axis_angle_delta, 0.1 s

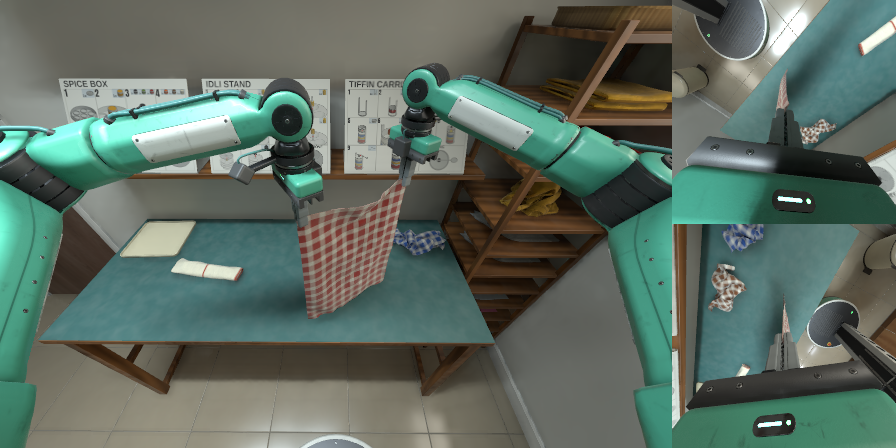R 659 -172 1276, 0 0 -100, -84 -54 0, 2. L 504 71 1280, 1 0 -100, 84 55 1, 2. Base. Head 0 42. Camera 140 0 1596, 74 0 -67, 0 -100 0

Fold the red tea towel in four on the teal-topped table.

right position: 1.7 -0.7 -0.4; rotation: -0.05 -0.05 1.00 9.5; gripper: 0.0
left position: -1.5 -4.1 -0.4; rotation: -0.05 0.06 1.00 9.5; gripper: 0.0
base: 0.0 0.0 0.0
